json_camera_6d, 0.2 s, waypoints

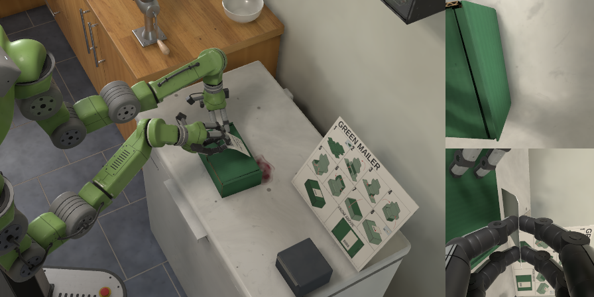R 3 -26 1864, 78 6 62, 49 -68 -55, 0, tips 19 -7 146, 18 5 146, -18 5 146, -18 -6 146. L -26 -81 2056, 2 72 69, -28 -66 70, 126, tips 18 94 133, 18 -95 133, -18 -94 133, -18 94 134. Base. Camera 1623, 2 -62 -79
{"right": {"position": [0.003, -0.026, 1.864], "rotation": [-0.383, -0.733, 0.562, 0.489, -0.677, -0.549], "gripper": 0.000, "thumb": [0.019, -0.007, 0.146], "index": [0.018, 0.005, 0.146], "middle": [-0.018, 0.005, 0.146], "ring": [-0.018, -0.006, 0.146]}, "left": {"position": [-0.026, -0.081, 2.056], "rotation": [-0.959, 0.211, -0.187, -0.281, -0.656, 0.700], "gripper": 0.126, "thumb": [0.018, 0.094, 0.133], "index": [0.018, -0.095, 0.133], "middle": [-0.018, -0.094, 0.133], "ring": [-0.018, 0.094, 0.134]}, "base": [0.000, 0.000, 0.000]}

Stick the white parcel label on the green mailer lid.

{"right": {"position": [0.004, -0.028, 1.862], "rotation": [-0.387, -0.731, 0.562, 0.479, -0.680, -0.555], "gripper": 0.000, "thumb": [0.019, 0.003, 0.141], "index": [0.018, -0.011, 0.138], "middle": [-0.018, -0.010, 0.138], "ring": [-0.018, 0.010, 0.138]}, "left": {"position": [-0.026, -0.080, 2.057], "rotation": [-0.959, 0.210, -0.191, -0.283, -0.663, 0.693], "gripper": 0.126, "thumb": [0.018, 0.094, 0.133], "index": [0.018, -0.094, 0.133], "middle": [-0.018, -0.093, 0.134], "ring": [-0.018, 0.094, 0.134]}, "base": [0.000, 0.000, 0.000]}
